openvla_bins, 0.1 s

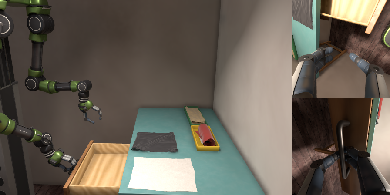R -401 393 1399, 88 46 9, 47 -84 -27, 0, tips 0 -3 143, 12 2 145, -12 2 144. L -326 144 1630, 53 79 30, -84 54 6, 40, tips 0 29 146, 12 -28 146, -12 -28 146. Base. Camera 1491, -1 -96 -28

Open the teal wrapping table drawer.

126 128 128 128 128 128 0 128 128 128 128 128 128 128 128 128 128 128 128 128 128 128 82 128 128 128 128 128 128 128 128 128 128 128 128
